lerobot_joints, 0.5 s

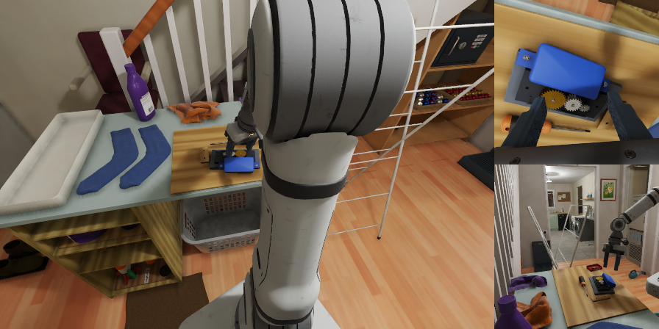R joints 28 2 124 19 43 -40, 457 -158 104, 30 9 -95, 0 100 9, 65. Torso joints 323. Camera -7 106 567, 60 -38 -70, -53 -85 0
{"j1.pos": 28.3, "j2.pos": 2.0, "j3.pos": 123.7, "j4.pos": 19.1, "j5.pos": 42.6, "j6.pos": -40.4, "grip.pos": 59, "t1.pos": 323.0}

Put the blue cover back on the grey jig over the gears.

{"j1.pos": 40.0, "j2.pos": 5.8, "j3.pos": 129.0, "j4.pos": 51.7, "j5.pos": 50.9, "j6.pos": -22.2, "grip.pos": 59, "t1.pos": 323.0}
